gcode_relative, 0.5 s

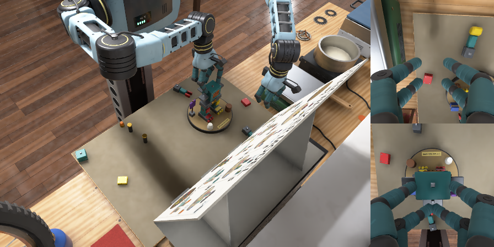R 388 28 1033, 26 0 -96, 3 -100 1, 45, tips 19 -29 130, 19 32 131, -19 6 125, -19 -5 125. L 553 170 986, 0 0 -100, 3 -100 0, 31, tips 19 24 131, 19 -24 131, -19 -23 131, -19 23 131. Base. Camera 853 -526 1796, -42 40 -81, 67 74 2

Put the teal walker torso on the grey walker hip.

T1 G91 G1 X0.8 Y0.1 Z-9.8 A-0.4 B-0.3 C0.0 S29.9
T2 G91 G1 X0.0 Y0.0 Z0.0 A0.0 B0.0 C0.0 S31.0
